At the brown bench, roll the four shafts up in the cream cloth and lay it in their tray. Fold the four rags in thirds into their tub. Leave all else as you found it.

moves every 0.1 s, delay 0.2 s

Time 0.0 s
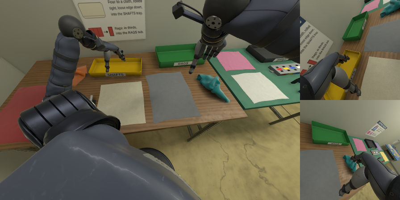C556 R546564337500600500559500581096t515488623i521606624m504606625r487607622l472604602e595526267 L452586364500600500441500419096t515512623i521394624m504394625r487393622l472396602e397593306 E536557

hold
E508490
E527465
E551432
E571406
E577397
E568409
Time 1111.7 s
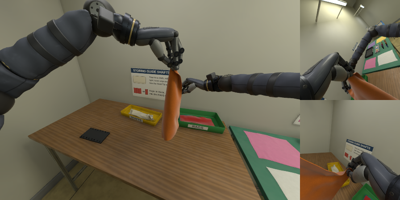C526 R543553385438576523474454585000t516546621i522557625m505555624r487552622l472554610e605516280 L519510330552584517416553496000t510457624i520454624m504446627r487453622l472451610e410522297 E500526

R508499497502497495500 L507509491500503501500
R516497495505494489500 L514518482500506503500
R520496494506493487500 L518522478499507503500
R520497493505493487500 L518522479499507503500e506502504
R518498493505494487500 L517523481499507503500
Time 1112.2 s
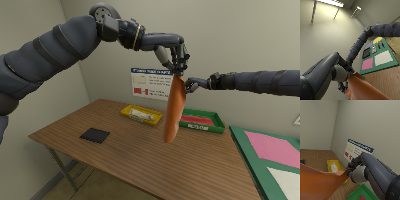C526 R549553383447581523463453580000t516546621i522557625m505555624r487552622l472554610e606515278 L524516324551585513414551502000t510457624i520454624m504446627r487453622l472451610e411524299 E500526

R517498493505494487500 L516524481500507503500
R516499492505494487500e508503493 L515524482500506503500
R516499492505494488500e510505493 L515523484499506503500
R515499491504494489500e509505494 L516523484499506503500
R514499492504494489500e508504494 L516523485499506503500
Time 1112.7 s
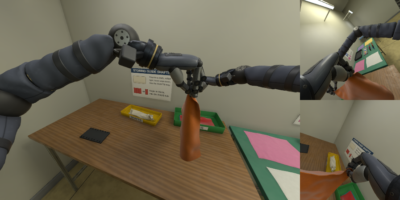C526 R559552379464590526444457570000t516546621i522557625m505555624r487552622l472554610e610515275 L532529314547588506412546512000t510457624i520454624m504446627r487453622l472451610e416525302 E500526

R513500492504494489500e508504494 L514522486500505503500
R512500492504495490500e509505494 L513521487500505502500
R511500492504495491500e509506494 L513521488500505502500
R511500492503496491500e508506494 L512520490499505502500
R511501492503496492500e507505494 L512518491499504502500
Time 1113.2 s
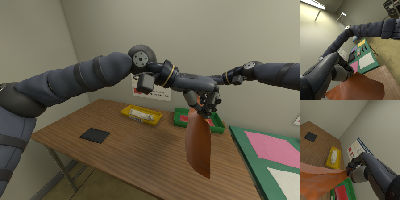C526 R566552375478593530431463562000t516546621i522557625m505556624r487552622l472554610e613518272 L539540307543590502411542519000t510457624i520454624m504446627r487453622l472451610e421528305 E500526

R509500493503496493500e506504495 L511517491500504502500
R508500493503496493500e505503495 L510515491500503502500
R507500494502497493500e505504496 L508514492500503502500
R506500494502497494500 L507512494500503501500
R505500495502498495500 L507510495500503501500
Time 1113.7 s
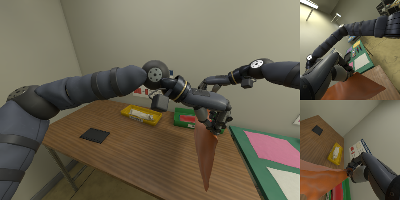C526 R572553371490594534421472554000t515546621i522557625m505556624r487552622l472554610e618520268 L545550302539592498411538526000t510457624i520454624m504446627r487453622l472451610e428531308 E500526

R503500497 L504506497
hold
hold
hold
R500500500500499500500
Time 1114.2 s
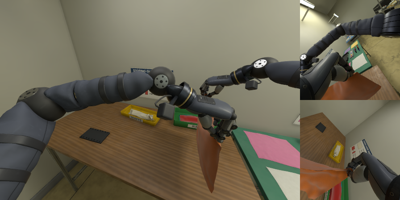C526 R573553370493593535419474552000t515546621i522557625m505556624r487552622l472554610e619521267 L547553300538592497412538528000t510457624i520454624m504446627r487453622l472451610e430532309 E500526

L500500500
hold
hold
R499499500
hold
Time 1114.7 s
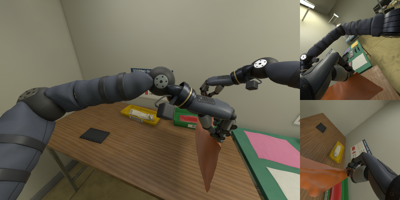C526 R574553370493593535418474552000t515546621i522557625m505556624r487552622l472554610e619521267 L547553300538592497412538528000t510457624i520454624m504446627r487453622l472451610e430532309 E500526

hold
hold
R501503501e502505501 L500503498
R501506501e504508502 L500506497
R502508501e504509502 L500508497
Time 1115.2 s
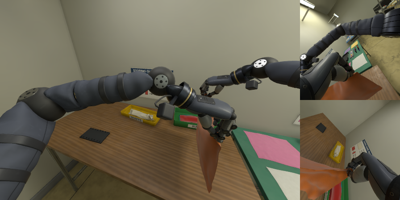C526 R573553370493593535418474552000t515546621i522557625m505556624r487552622l472554610e619522267 L547553300538592497412538528000t510457624i520454624m504446627r487453622l472451610e430532309 E500526

R502508502e504509502 L500508497
R502508502e503508502 L500508496
R502507501e503506502 L500506496
R501504500e502504501 L499504498
Re501502500
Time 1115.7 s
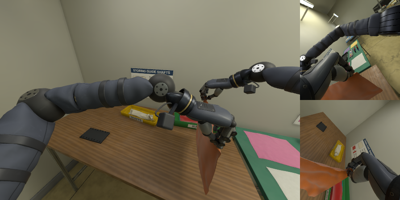C526 R574557371493593535418474552000t515546621i522557625m505556624r487552622l472554610e620525268 L547557298538592497412538528000t510457624i520454624m504446627r487453622l472451610e429533309 E500526

R500500500
hold
hold
hold
hold
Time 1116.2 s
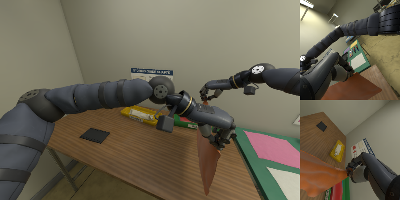C526 R575558371493593535418474552000t515546621i522557625m505556624r487552622l472554610e621526268 L547558298538592497412538528000t510457624i520454624m504446627r487453622l472451610e429533309 E500526

hold
hold
hold
hold
hold
R506514495e509514496 L506514494
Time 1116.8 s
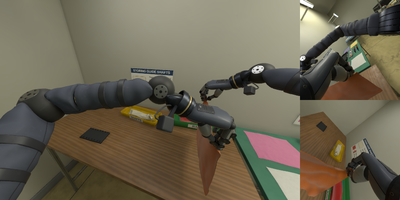C526 R575558371493593535418474552000t515546621i522557625m505556624r487552622l472554610e621526269 L547558298538592497412538528000t510457624i520454624m504446627r487453622l472451610e429533309 E500526

R511528491e516525492 L512528490
R511533492e515527493 L511533491
R505529497 L505529497
R493527502499500498500 L493528502
R484526506498500496500 L484526505e487514502
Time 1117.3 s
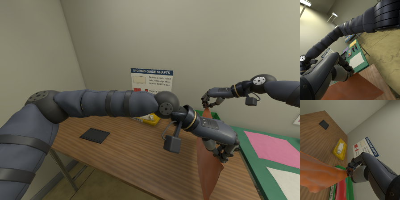C526 R578570369493593535419474552000t515546621i522557625m505556624r487552622l472554610e626536266 L550570295538592497412537528000t510457624i520454624m504446627r487453622l472451610e431536311 E500526

R480523507498500496500 L480523507e483515501
R481521507498500497500 L481521507500500499500e482516500
R483519506e493504514 L483519506
R483519506499500498500e493505514 L483518506499500499500
R482517506499500498500 L483518506
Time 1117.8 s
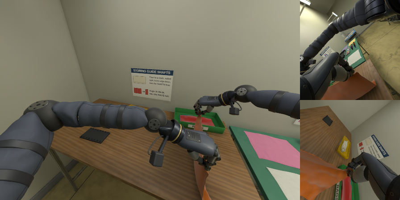C526 R570582372498595532417480553000t515546621i522557625m505556624r487552622l472554610e623536273 L542582298539592497412539528000t510457624i520454624m504446627r487453622l472451610e423544311 E500526

R481517506498500498500 L482519506
R482518506499500498500 L482519506
R483519507499500497500 L482518506500500499500
R483519507499500498500 L483518506
R482518507499500498500 L482519507500500499500
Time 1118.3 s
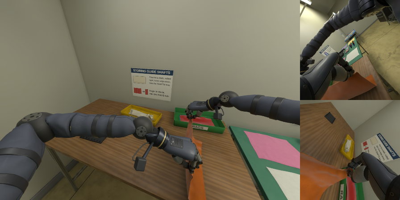C526 R562591375501595530417484553000t515546621i522557625m505556624r487552622l472554610e618536279 L534591301540591496412540527000t510457624i520454624m504446627r487453622l472451610e416552310 E500526

R482518506499500498500 L482519507
R482518506499500498500 L482518506499500499500e484517492
R482518506499500497500 L482518506
R482518506498500497500 L483519506
R483517507498500497500 L483518506500500499500
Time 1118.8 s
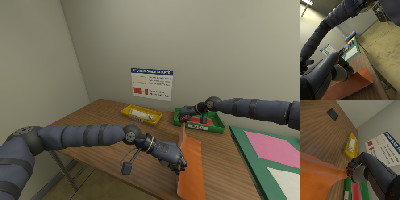C526 R551602379506596527416490553000t515546621i522557625m505556624r487552622l472554610e609536290 L523602305542591496413542527000t510457624i520454624m504446627r487453622l472451610e404565305 E500526

R483517506 L483517506499500498500
R483517506499500497500 L483517506499500498500
R484516506498500497500 L484517506500500498500
R484516506498500497500 L484517506500500498500
R484516506499500497500 L484516506499500498500
